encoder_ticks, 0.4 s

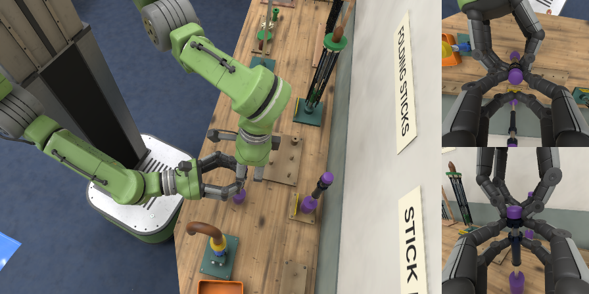R joints -1 -29 28 74 120 -45 -13, 514 -43 176, 80 60 -4, 60 -80 0, 23, tips 18 -20 146, 18 19 146, -18 15 145, -18 -15 145. L joints -27 15 45 48 52 -137 9, 535 -33 215, 0 0 -100, -34 94 1, 17, tips 19 16 147, 18 -17 146, -18 -7 143, -18 7 143. Torso joints 780. Base. Camera 633 -322 832, -26 43 -87, 88 48 -2
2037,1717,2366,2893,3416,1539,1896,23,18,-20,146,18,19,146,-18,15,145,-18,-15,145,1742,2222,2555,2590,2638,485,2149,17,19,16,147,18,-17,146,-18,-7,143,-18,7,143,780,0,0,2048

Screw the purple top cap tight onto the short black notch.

2039,1717,2366,2893,3417,1534,1897,8,18,-12,143,19,10,143,-17,11,143,-17,-10,144,1721,2264,2464,2654,2649,464,1588,2,18,7,143,18,-4,142,-18,-5,142,-18,4,142,780,0,0,2048
